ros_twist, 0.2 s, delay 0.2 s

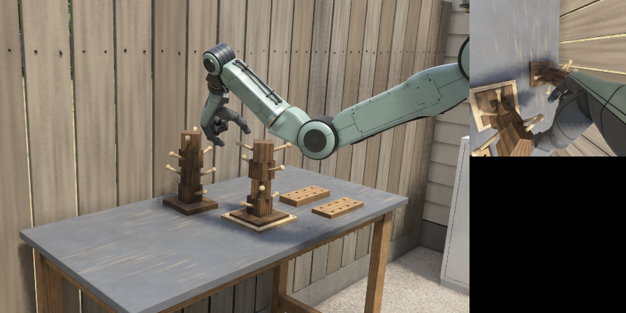R 712 206 266, -3 -73 -68, 73 45 -51, 50, tips 19 9 149, 19 103 150, 8 52 89, -13 48 79. Camera -493 1048 569, 79 -56 -24, -57 -82 4

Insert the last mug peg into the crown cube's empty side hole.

twist: {linear: {x: -0.005, y: -0.025, z: 0.018}, angular: {x: 0.42, y: -0.30, z: -0.46}}
gripper: {position: 0.050}
thumb: {thumb_x: 0.000, thumb_y: 0.000, thumb_z: 0.000}
index: {index_x: 0.000, index_y: 0.000, index_z: 0.000}
middle: {middle_x: 0.000, middle_y: 0.000, middle_z: 0.000}
ring: {ring_x: 0.000, ring_y: 0.000, ring_z: 0.000}
